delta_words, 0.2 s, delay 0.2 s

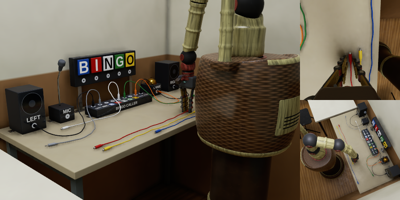R 200 508 1654, 2 100 2, 75 0 -67, 20. Base. Camera 1308, 0 27 96, 100 0 0

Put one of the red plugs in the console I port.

R right 2 down 7 near 2 tipaway 0 close 20 B500500500
